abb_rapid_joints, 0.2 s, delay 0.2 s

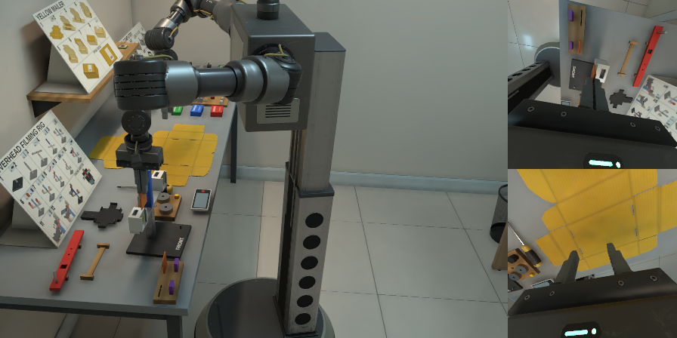R joints 98 69 -125 129 -66 -15 -13, 340 -420 188, 0 0 -100, -36 -93 0, 53. L joints 105 36 -117 129 -69 -2 -107, 416 243 266, 0 0 -100, 96 -28 0, 2. Torso joints 862. Base. Camera 338 1418 1002, -16 -85 -50, -99 16 4
T_ROB_R: MoveAbsJ [97.7,68.9,-125.1,128.7,-65.6,-14.8,-13.4], vmax, fine, tool0;
T_ROB_R: g_MoveTo 52.6;
T_ROB_L: MoveAbsJ [105.0,35.7,-116.8,128.5,-68.6,-1.5,-106.5], vmax, fine, tool0;
T_ROB_L: g_MoveTo 1.9;
Set_torso [861.7];
Set_base [0.0,0.0,0.0];

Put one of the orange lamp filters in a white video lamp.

T_ROB_R: MoveAbsJ [97.7,68.9,-125.1,128.6,-65.6,-14.8,-13.4], vmax, fine, tool0;
T_ROB_L: MoveAbsJ [102.5,33.8,-117.0,125.8,-67.8,-3.1,-107.2], vmax, fine, tool0;
T_ROB_L: g_MoveTo 0.3;
